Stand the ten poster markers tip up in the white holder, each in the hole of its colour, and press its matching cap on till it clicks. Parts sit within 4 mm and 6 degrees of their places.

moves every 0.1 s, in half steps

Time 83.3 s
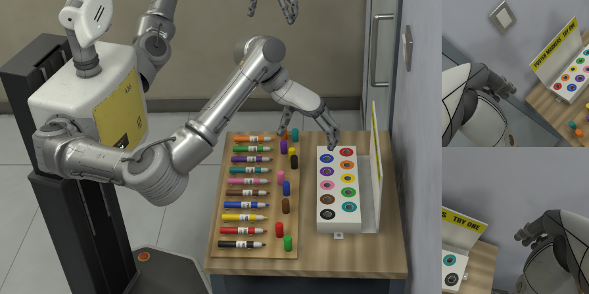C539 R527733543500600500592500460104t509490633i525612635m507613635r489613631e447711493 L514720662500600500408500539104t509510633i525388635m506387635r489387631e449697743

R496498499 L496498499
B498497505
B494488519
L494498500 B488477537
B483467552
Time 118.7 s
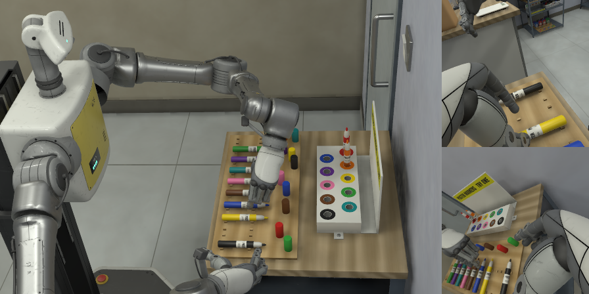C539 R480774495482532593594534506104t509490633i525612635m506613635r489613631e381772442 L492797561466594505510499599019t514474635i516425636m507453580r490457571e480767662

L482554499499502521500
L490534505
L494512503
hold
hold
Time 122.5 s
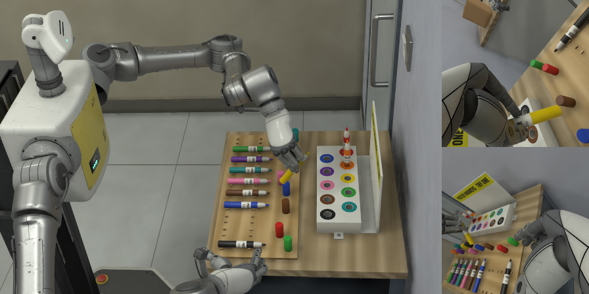C539 R480774495482532593594534506104t509490633i525612635m506613635r489613631e381772442 L523781574545589502500498600005t516465635i517434636m507452578r490457568e478757679

L556504528500496459500
L556504528500496459500
L558504526499498460500
L562508527499498460500
L565512527499496460500
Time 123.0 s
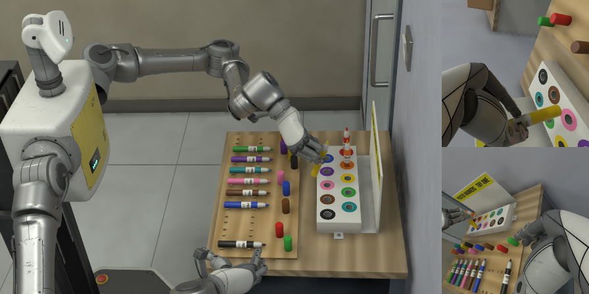C539 R480774495482532593594534506104t509490633i525612635m506613635r489613631e381772442 L540781581572569503497499600005t516465635i517434636m507452578r490457568e475764684

L569520526499496460500
L572528523499496460500
L557536518499498469500
L534538513499498480500
L514526508
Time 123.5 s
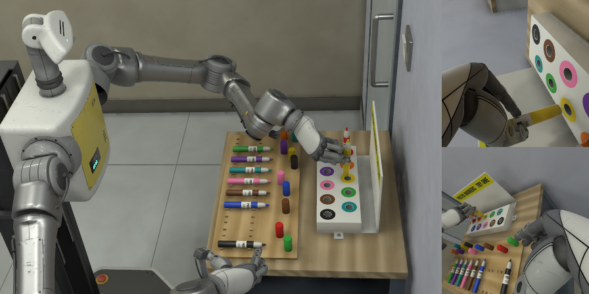C539 R480774495482532593594534506104t509490633i525612635m506613635r489613631e381772442 L556788585588547505494500600005t516465635i517434636m507453578r490457568e470778684

L504510504500500494500
L499500501
hold
hold
L496500502499500499500
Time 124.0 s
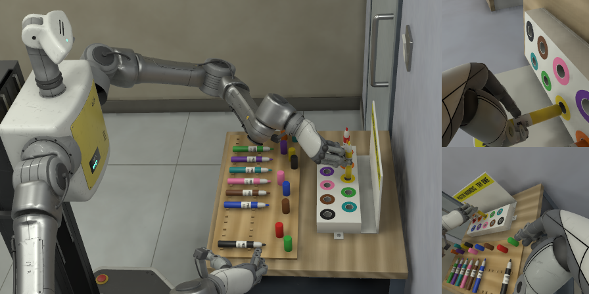C539 R480774495482532593594534506104t509490633i525612635m506613635r489613631e381772442 L556789586589545505494501600005t516465635i517434636m507453578r490457568e469780683

L494502503
L494508503
L496512502
L499520501
L499524501
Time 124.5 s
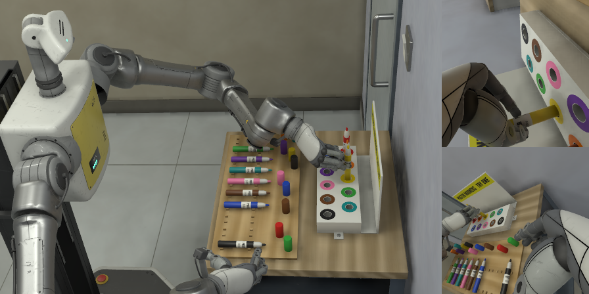C539 R480774495482532593594534506104t509490633i525612635m506613635r489613631e381772442 L556793586589544505494501600005t516465635i517434636m507453578r490457568e468782683

L497518503
hold
hold
L499498501
L499500501t500498499m500500499
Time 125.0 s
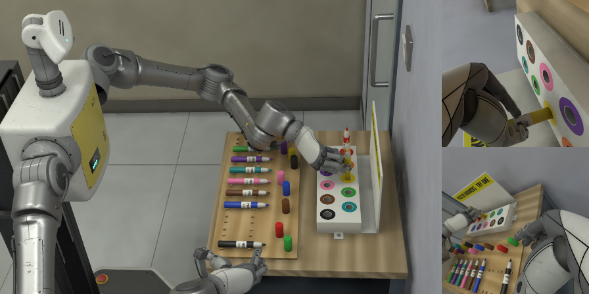C539 R480774495482532593594534506104t509490633i525612635m506613635r489613631e381772442 L556795586590544505494501600005t516465635i517434636m507452578r490457568e467784683

L500508503t500499500i500501500
L500516503497500500500t500501500i500499500m500500501
L499518501m500500501
L497516503t500501500i500499500
L497510503t500501500i500498500
